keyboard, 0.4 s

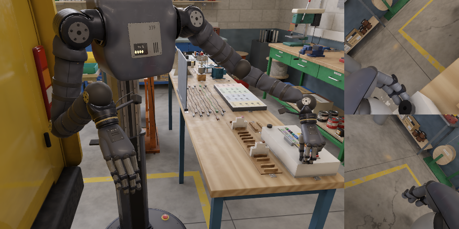R -123 423 548, 0 100 0, 56 0 -83, 96, tips 15 -12 123, 21 106 124, 4 106 125, -13 107 122, -28 104 102. L 527 578 853, 0 100 1, 1 -1 100, 26, tips 14 -26 124, 24 -66 125, 7 -68 125, -10 -43 56, -22 -41 51. Base. Camera 664, 0 41 91, 100 0 0

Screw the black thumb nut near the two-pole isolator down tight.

L> a1 s1 q34 z9 index 0 -1 1 ring 0 3 6 little 1 2 7
